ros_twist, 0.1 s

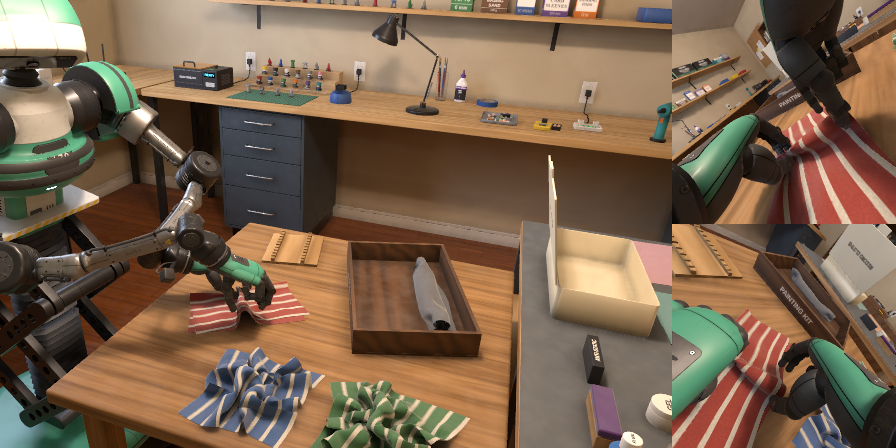R 594 26 791, 0 1 -100, 73 68 1, 45, tips 15 17 124, 24 77 125, 6 77 125, -10 40 66, -21 39 60. L 531 96 760, 40 27 -88, -65 -60 -48, 1, tips 16 -40 123, 23 -56 125, 7 -56 124, -10 -43 56, -22 -41 51. Base. Camera 1129 -770 1425, -35 84 -42, 91 41 4

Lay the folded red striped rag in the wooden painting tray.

right_twist: {linear: {x: 0.001, y: 0.013, z: -0.040}, angular: {x: 0.00, y: 0.00, z: 0.00}}
right_gripper: {position: 0.045}
right_thumb: {thumb_x: 0.000, thumb_y: 0.000, thumb_z: 0.000}
right_index: {index_x: 0.000, index_y: 0.000, index_z: 0.000}
right_middle: {middle_x: 0.000, middle_y: 0.000, middle_z: 0.000}
right_ring: {ring_x: 0.000, ring_y: 0.000, ring_z: 0.000}
right_little: {little_x: 0.000, little_y: 0.000, little_z: 0.000}
left_twist: {linear: {x: 0.000, y: 0.000, z: 0.000}, angular: {x: 0.00, y: 0.00, z: 0.00}}
left_gripper: {position: 0.000}
left_thumb: {thumb_x: 0.000, thumb_y: 0.000, thumb_z: 0.000}
left_index: {index_x: 0.000, index_y: 0.000, index_z: 0.000}
left_middle: {middle_x: 0.000, middle_y: 0.000, middle_z: 0.000}
left_ring: {ring_x: 0.000, ring_y: 0.000, ring_z: 0.000}
left_little: {little_x: 0.000, little_y: 0.000, little_z: 0.000}
cmd_vel: {linear: {x: 0.000, y: 0.000}, angular: {z: 0.00}}
